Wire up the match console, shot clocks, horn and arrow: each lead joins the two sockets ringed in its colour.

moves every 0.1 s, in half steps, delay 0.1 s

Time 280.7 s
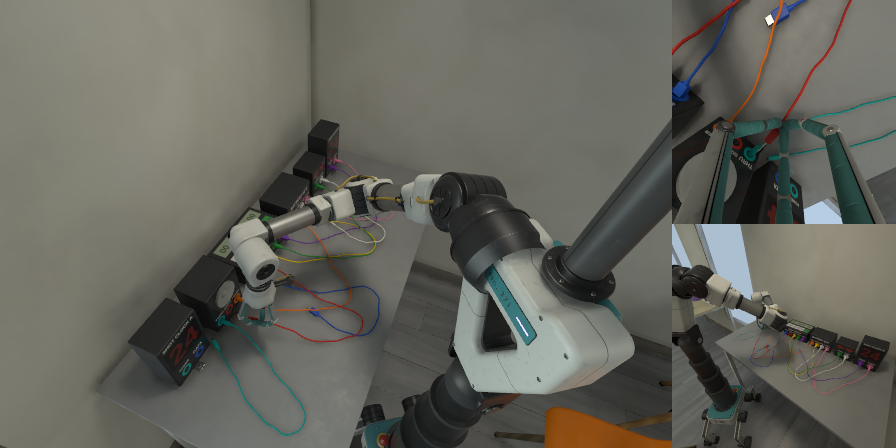C545 R456731382491600502486501401000t500490699i502502700m496503696e528661440

R456554524500522500500
R464542514503512501500t500524490i469481482m523487489
R481524507501506502500t500522491i471482484m521488490
R494510501501502502500
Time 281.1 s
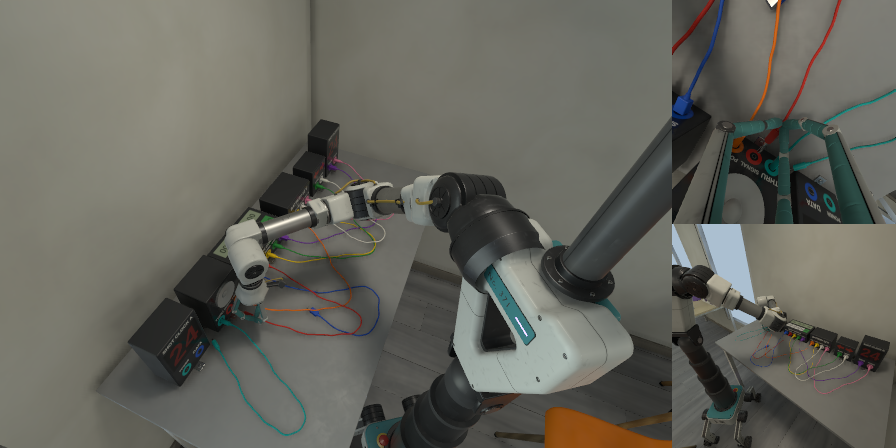C545 R448740387492600503474501404000t500490699i502502699m496502696e527665436

hold
Ri471483483
hold
hold
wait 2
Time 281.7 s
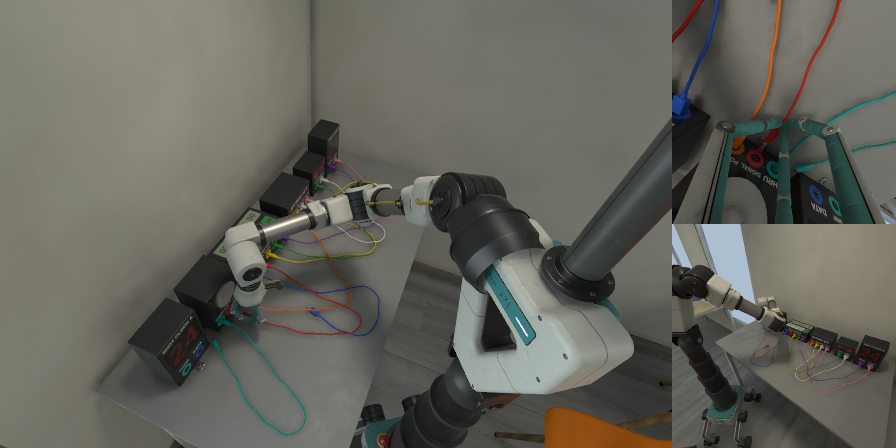C545 R448741387492600504473501404000t500490699i502502699m496502696e527665436

hold
R493494500
R485492502
R482492501499498498500
R487498501
R491500501
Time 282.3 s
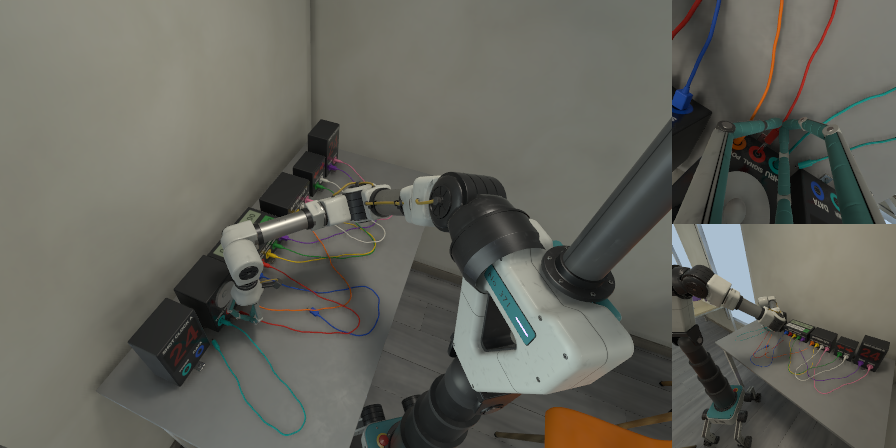C545 R445740388492600503474501404000t500490699i502502699m496502696e525665435

R494502501
R495500503
R495500503
R494498501
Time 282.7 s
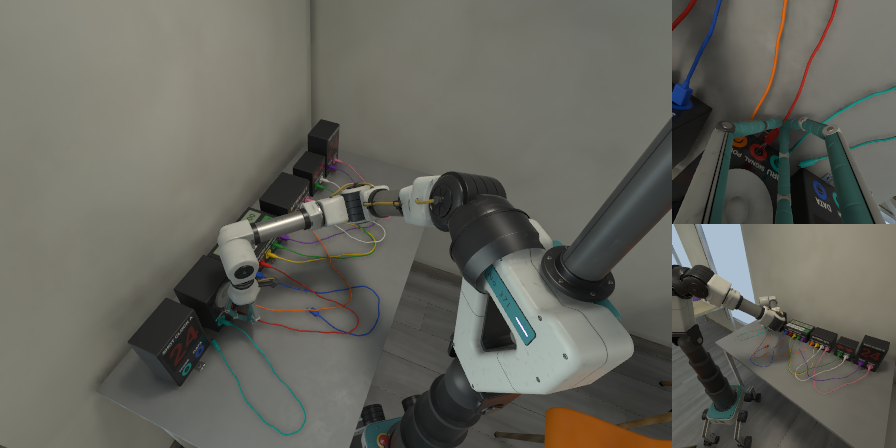C545 R444741388493600503474501403000t500490699i502502699m496502696e524665434

R494496501
hold
hold
hold
